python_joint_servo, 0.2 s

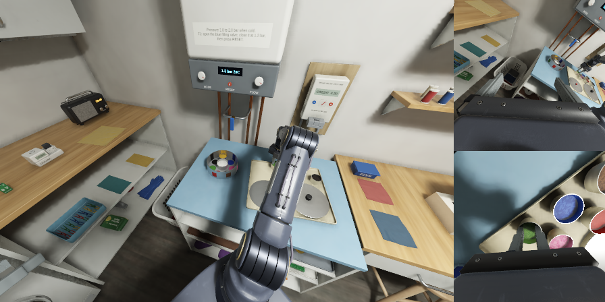R joints 61 41 1 60 -12 62 27, 319 -702 822, 0 0 -100, -99 -10 0, 24. L joints 16 -9 -13 121 54 60 91, 396 230 1088, 58 -70 -41, -61 -71 35, 110. Torso joints 466. Base. Head -41 41. Camera 35 -57 1488, 56 -49 -66, -66 -75 0
right.servo_j([1.070, 0.707, 0.019, 1.053, -0.205, 1.079, 0.480])
right.gripper.move(0.024)
left.servo_j([0.275, -0.161, -0.221, 2.111, 0.951, 1.055, 1.589])
left.gripper.move(0.110)
torso.move(0.466)
base.move(0.000, 0.000, 0.000)
head.move(-0.720, 0.721)

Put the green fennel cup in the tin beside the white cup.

right.servo_j([1.065, 0.686, 0.018, 1.047, -0.203, 1.106, 0.478])
right.gripper.move(0.028)
head.move(-0.719, 0.721)
